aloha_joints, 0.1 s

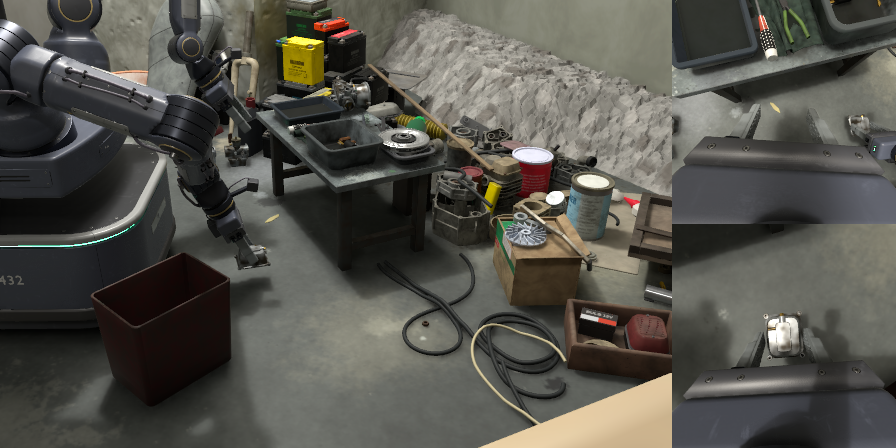R joints 17 101 27 95 32 -53 104, 433 -8 83, 41 10 -91, 25 -97 0, 55. L joints 22 46 1 135 10 -42 147, 409 265 289, 56 5 -83, 9 -100 0, 66. Torso joints 25. Camera 625 -1405 922, 0 88 -48, 100 -1 -1
[0.384, 0.806, 0.022, 2.354, 0.174, -0.731, 2.572, 0.60, 0.297, 1.764, 0.470, 1.662, 0.563, -0.928, 1.815, 0.50, 0.025]

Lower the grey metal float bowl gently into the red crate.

[0.384, 0.805, 0.022, 2.354, 0.174, -0.731, 2.572, 0.60, 0.276, 1.634, 0.502, 1.809, 0.613, -0.994, 1.796, 0.47, 0.025]
